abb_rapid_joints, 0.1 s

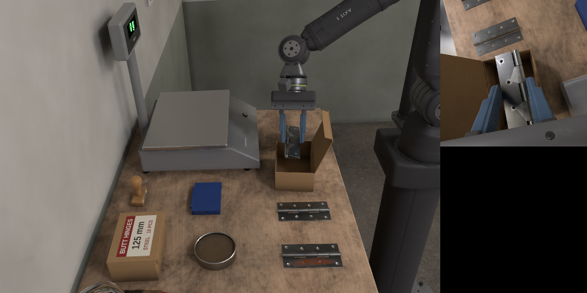R joints 86 16 107 -142 -58 -101, 163 -413 120, 52 -5 -85, -9 -100 0, 37. Camera 1084 -527 737, -82 -7 -57, -4 100 -7
MoveAbsJ [86.2,15.6,107.3,-142.4,-57.8,-101.5], vmax, fine, tool0;
g_MoveTo 37.3;

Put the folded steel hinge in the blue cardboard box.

MoveAbsJ [86.2,16.2,107.7,-142.0,-57.1,-102.2], vmax, fine, tool0;
g_MoveTo 27.2;
